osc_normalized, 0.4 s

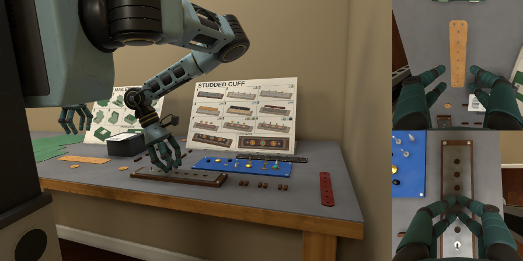R 302 -161 39, -2 -42 -91, -100 6 0, 3, tips 19 -10 130, 19 9 130, -19 10 131, -19 -10 130. L 398 273 125, 0 0 -100, 100 -6 0, 43, tips 19 29 131, 19 -29 131, -19 -29 131, -19 30 131. Base. Camera -368 -504 293, 91 35 -20, 35 -94 -6

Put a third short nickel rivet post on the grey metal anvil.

[0.004, -0.002, 0.029, 0.000, 0.000, 0.000, 0.74, 0.000, 0.000, 0.000, 0.000, 0.007, 0.001, 0.000, 0.010, 0.000, 0.000, -0.008, 0.000, 0.000, 0.000, 0.000, 0.000, 0.000, 0.000, 0.23, 0.000, 0.000, 0.000, 0.000, 0.000, 0.000, 0.000, 0.000, 0.000, 0.000, 0.000, 0.000, 0.000, 0.000, 0.000]
